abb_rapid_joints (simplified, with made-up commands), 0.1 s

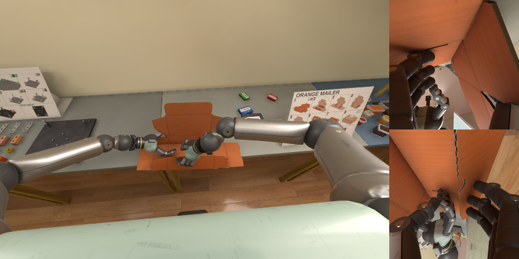R joints 59 35 -88 114 -47 -30 -33, 435 30 69, 21 50 -84, -98 6 -21, 42, tips 0 -32 145, 23 38 148, 0 28 147, -23 26 146. L joints 52 52 -92 90 -15 24 -67, 516 90 46, 18 -86 -47, 94 1 33, 61, tips 0 40 144, 23 -37 147, 0 -38 147, -23 -38 147. Torso joints 876. Base. Head -5 54. Camera 123 -4 713, 58 -5 -81, -8 -100 0
T_ROB_R: MoveAbsJ [58.5,35.1,-88.1,114.2,-47.0,-30.5,-32.5], v10, fine, tool0;
T_ROB_R: g_MoveTo 42.0;
T_ROB_R: Set_thumb [0.0,-32.0,145.2];
T_ROB_R: Set_index [23.0,37.7,147.8];
T_ROB_R: Set_middle [0.0,27.7,146.6];
T_ROB_R: Set_ring [-23.0,26.0,146.0];
T_ROB_L: MoveAbsJ [52.1,51.6,-91.7,90.2,-15.1,23.9,-67.4], v10, fine, tool0;
T_ROB_L: g_MoveTo 60.8;
T_ROB_L: Set_thumb [0.0,40.3,144.5];
T_ROB_L: Set_index [23.0,-37.3,146.6];
T_ROB_L: Set_middle [0.0,-38.2,146.5];
T_ROB_L: Set_ring [-23.0,-38.2,146.5];
Set_torso [876.0];
Set_base [0.0,0.0,0.0];
Set_head [-4.6,54.3];

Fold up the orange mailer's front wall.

T_ROB_R: MoveAbsJ [59.3,33.1,-88.1,109.9,-48.6,-28.5,-32.1], v200, fine, tool0;
T_ROB_R: g_MoveTo 43.3;
T_ROB_R: Set_thumb [0.0,-32.3,144.6];
T_ROB_R: Set_index [23.0,22.7,144.8];
T_ROB_R: Set_middle [0.0,29.7,146.5];
T_ROB_R: Set_ring [-23.0,29.7,146.4];
T_ROB_L: MoveAbsJ [50.8,51.0,-92.1,89.3,-13.8,23.1,-68.9], v150, fine, tool0;
T_ROB_L: g_MoveTo 59.4;
T_ROB_L: Set_thumb [0.0,39.3,144.1];
T_ROB_L: Set_index [23.0,-55.6,148.3];
T_ROB_L: Set_middle [0.0,-37.4,146.8];
T_ROB_L: Set_ring [-23.0,-37.4,146.8];
Set_torso [874.8];
Set_base [0.0,-0.1,0.0];
